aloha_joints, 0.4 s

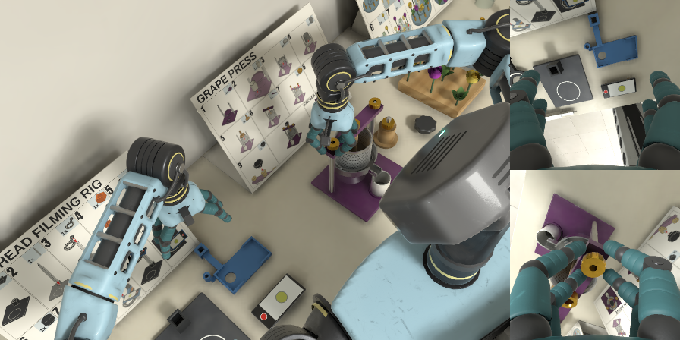R joints 103 36 -93 107 -79 92 -154, 432 -94 209, 0 0 -100, 71 70 0, 17, tips 19 -17 131, 19 17 131, -19 17 131, -19 -17 131. L joints 118 66 -100 118 -73 98 -38, 401 255 253, 0 0 -100, 0 -100 0, 112, tips 19 66 131, 19 -66 131, -19 -66 131, -19 66 131. Torso joints 654. Base. Camera -52 271 1014, 53 -20 -82, -51 -85 -13
[2.061, 1.152, -1.750, 2.060, -1.269, 1.716, -0.659, 1.00, 0.019, 0.066, 0.131, 0.019, -0.066, 0.131, -0.019, -0.066, 0.131, -0.019, 0.066, 0.131, 1.798, 0.620, -1.615, 1.860, -1.372, 1.601, -2.684, 0.16, 0.019, -0.017, 0.131, 0.019, 0.017, 0.131, -0.019, 0.017, 0.131, -0.019, -0.017, 0.131, 0.654, 0.000, 0.000, 0.000]

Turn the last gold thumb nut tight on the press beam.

[2.061, 1.152, -1.750, 2.060, -1.269, 1.716, -0.659, 1.00, 0.019, 0.066, 0.131, 0.019, -0.066, 0.131, -0.019, -0.066, 0.131, -0.019, 0.066, 0.131, 1.799, 0.627, -1.614, 1.865, -1.371, 1.603, -2.687, 0.05, 0.019, -0.011, 0.131, 0.019, 0.010, 0.131, -0.019, 0.011, 0.131, -0.019, -0.008, 0.131, 0.654, 0.000, 0.000, 0.000]
